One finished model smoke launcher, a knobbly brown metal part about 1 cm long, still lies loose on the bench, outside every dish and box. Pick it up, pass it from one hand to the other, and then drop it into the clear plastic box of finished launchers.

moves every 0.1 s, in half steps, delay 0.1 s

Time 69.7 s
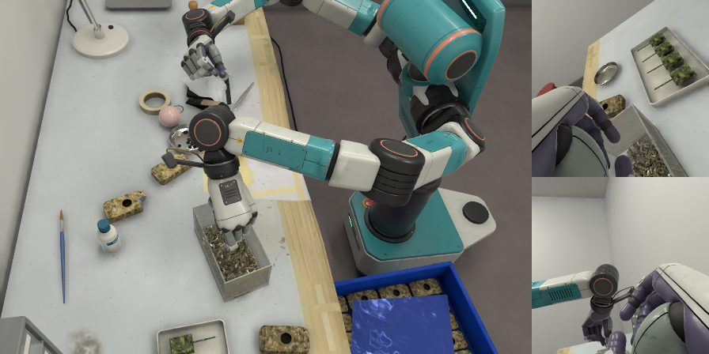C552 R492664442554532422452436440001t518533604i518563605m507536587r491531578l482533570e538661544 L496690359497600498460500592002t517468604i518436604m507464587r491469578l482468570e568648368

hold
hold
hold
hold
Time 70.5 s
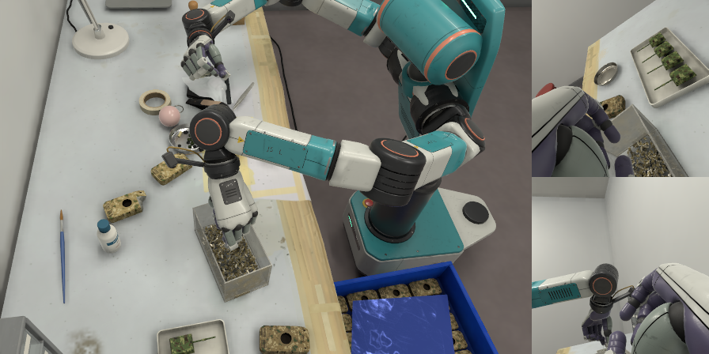C552 R491664442554532422452436440001t518533604i518563605m507536587r491531578l482533570e538661544 L497687359494600498462500592004t517469604i518435605m507464587r491469578l482468570e571646367

L512434501495514514500t500505500i499495500e535468488
L510446501495510512500e529470494
L508464503497506508500
L504482500
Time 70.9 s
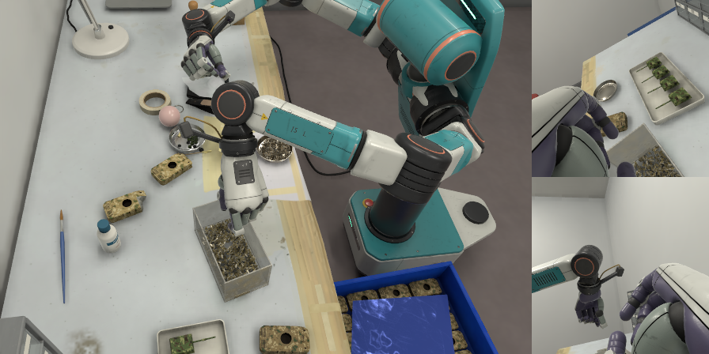C552 R492663442554532422452436440001t518533604i518563605m507536587r491531578l482533570e538661544 L499674359484599495470500595013t517475604i517430605m507464587r491469578l482468570e577640365

hold
hold
hold
hold
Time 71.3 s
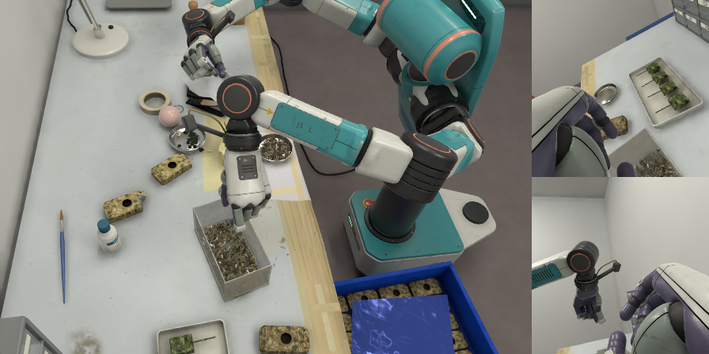C552 R492664442554532422452436440001t518533604i518563605m507536587r491531578l482533570e538661544 L499673359483599495470500595013t517475604i517430605m507464587r491469578l482468570e578640365

hold
hold
hold
hold
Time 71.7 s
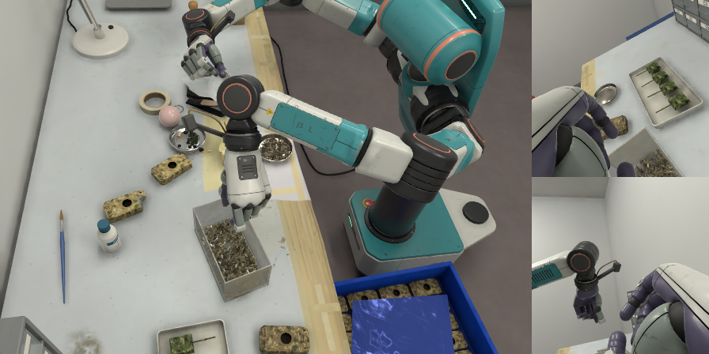C552 R492664442554532422452436440001t518533604i518563605m507536587r491531578l482533570e538661544 L499673359483599495470500595013t517475604i517430605m507464587r491469578l482468570e578640365

hold
hold
hold
hold
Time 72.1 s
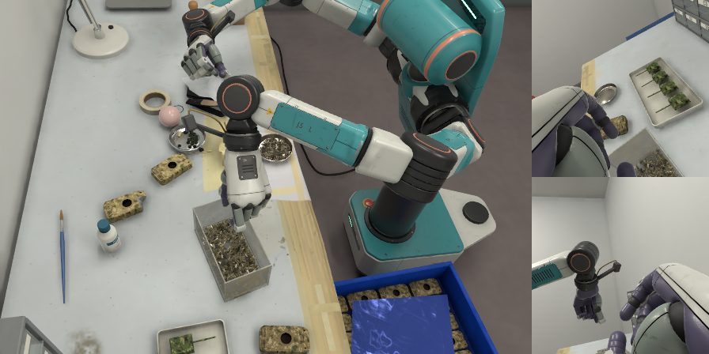C552 R492664442554532422452436440001t518533604i518563605m507536587r491531578l482533570e538661544 L499673359483599495470500595013t517475604i517430605m507464587r491469578l482468570e578640365

hold
hold
hold
hold
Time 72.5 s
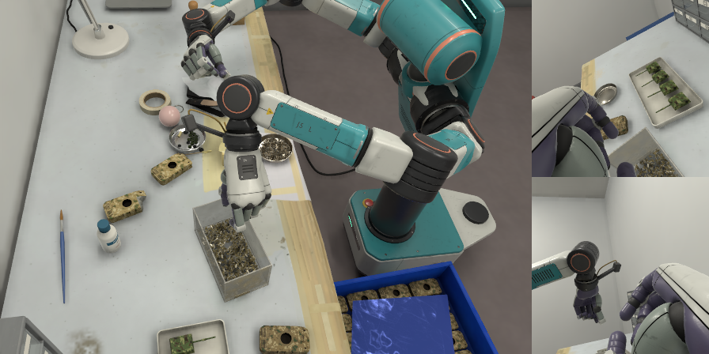C552 R492664442554532422452436440001t518533604i518563605m507536587r491531578l482533570e538661544 L499673359483599495470500595013t517475604i517430605m507464587r491469578l482468570e578640365

hold
hold
hold
hold
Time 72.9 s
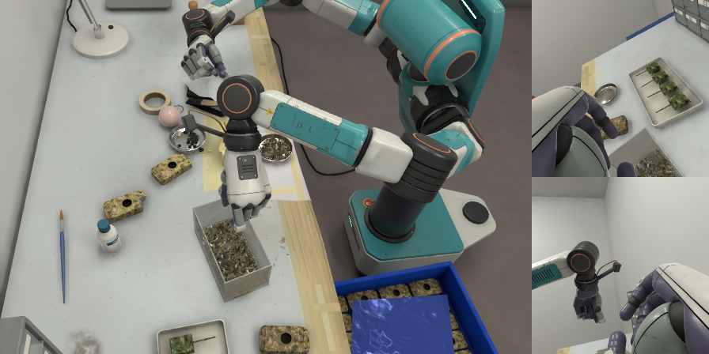C552 R492664442554532422452436440001t518533604i518563605m507536587r491531578l482533570e538661544 L499673359483599495470500595013t517475604i517430605m507464587r491469578l482468570e578640365

done
